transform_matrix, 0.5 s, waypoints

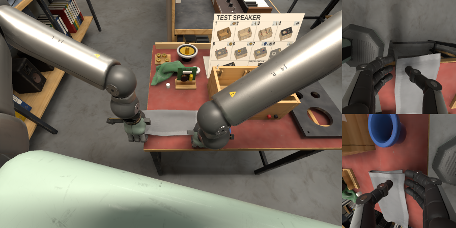R 401 -36 842, 43 8 -90, -89 -15 -43, 27, tips 0 -23 145, 23 21 147, 0 21 147, -23 21 147. L 356 200 837, 13 2 -99, 98 16 13, 26, tips 0 23 145, 23 -21 147, 0 -21 147, -23 -21 147. Base. Camera 122 17 1404, 52 12 -85, 23 -97 0
right matrix: 0.172 -0.888 0.427 0.401 -0.985 -0.154 0.076 -0.036 -0.001 -0.434 -0.901 0.842; gripper: 0.027; thumb: 0.000 -0.023 0.145; index: 0.023 0.021 0.147; middle: 0.000 0.021 0.147; ring: -0.023 0.021 0.147
left matrix: -0.164 0.978 0.130 0.356 0.986 0.162 0.024 0.200 0.002 0.132 -0.991 0.837; gripper: 0.026; thumb: 0.000 0.023 0.145; index: 0.023 -0.021 0.147; middle: 0.000 -0.021 0.147; ring: -0.023 -0.021 0.147
base: 0.000 0.000 0.000

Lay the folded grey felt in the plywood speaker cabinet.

right matrix: 0.173 -0.975 0.136 0.426 -0.985 -0.171 0.028 -0.015 -0.004 -0.139 -0.990 0.905; middle: 0.000 0.022 0.146; ring: -0.023 0.022 0.147
left matrix: -0.167 0.986 0.001 0.376 0.986 0.167 0.005 0.236 0.005 0.002 -1.000 0.900; thumb: 0.000 0.022 0.145; middle: 0.000 -0.022 0.147
base: 0.000 0.000 -0.001
